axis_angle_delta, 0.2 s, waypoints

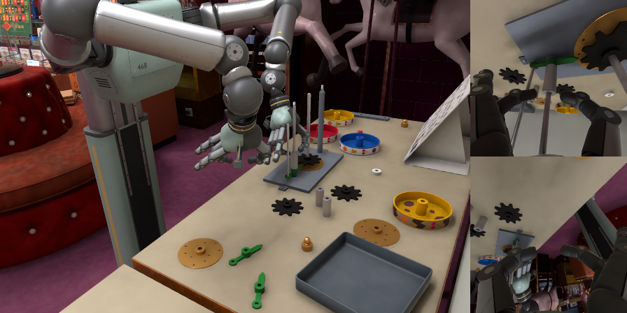R 522 -134 976, -34 37 -86, -82 -57 8, 34, tips 0 -27 129, 23 102 129, 0 25 131, -23 102 129. L 537 132 890, 44 -23 -87, 37 93 -6, 34, tips 0 27 129, 23 -90 139, 0 -25 130, -23 -91 138. Base. Camera 1003 -802 1385, -54 73 -43, 82 57 -6

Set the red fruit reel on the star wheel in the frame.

right position: -0.1 0.0 0.0; rotation: -0.60 -0.04 -0.80 0.7; gripper: 3.5; thumb: 0.0 -0.1 0.0; index: 0.0 0.0 0.0; middle: 0.0 0.0 0.0; ring: 0.0 0.0 0.0
left position: 0.0 0.0 5.1; rotation: -0.57 0.52 -0.63 0.7; gripper: 3.4; thumb: 0.0 0.1 0.0; index: 0.0 -1.1 -0.9; middle: 0.0 0.0 0.0; ring: 0.0 -1.1 -0.9
base: 0.0 0.0 0.0
